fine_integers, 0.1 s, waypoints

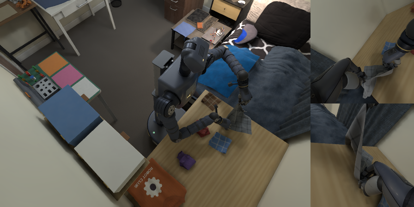R 443 105 -6, 10 10 -99, 86 49 14, 0, tips 16 44 121, 21 59 124, 4 60 124, -13 58 121, -28 60 110. L 441 241 171, 12 -7 -99, -84 53 -14, 0, tips 14 -46 124, 22 -51 126, 5 -49 125, -12 -47 122, -27 -49 110. Base. Camera 301 -566 1310, -29 33 -90, 79 62 -3
44336,10543,-642,15532,26770,2086,1,1647,4438,12073,2074,5881,12440,433,5996,12403,-1282,5846,12147,-2777,5991,10961,44133,24061,17139,-14818,26824,-1780,0,1380,-4577,12373,2200,-5064,12579,487,-4917,12505,-1237,-4716,12186,-2723,-4855,10954,0,0,0

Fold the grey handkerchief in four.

44356,10564,-650,15534,26775,2100,0,1647,4838,11973,2074,5381,12340,433,5696,12403,-1282,5602,12148,-2777,5791,10961,44190,24135,17095,-14812,26816,-1984,0,1907,-7723,10675,1861,-2980,11594,501,-4000,11988,-1236,-4787,12184,-2713,-4896,10952,4,4,-3
